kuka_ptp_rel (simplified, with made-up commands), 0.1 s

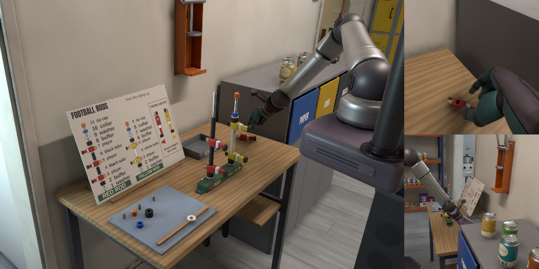R joints 48 75 31 88 17 -20 -14, 637 -203 56, 30 32 -90, 71 -70 0, 16, tips 15 25 124, 15 69 125, 7 43 74, -10 40 66, -21 39 59. Torso joints 722. Base. Camera -320 894 652, 69 -60 -41, -64 -77 4

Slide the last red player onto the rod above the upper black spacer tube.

PTP_REL {A1 -0.32, A2 0.94, A3 0.03, A4 -0.56, A5 -0.24, A6 -0.42, A7 0.03}
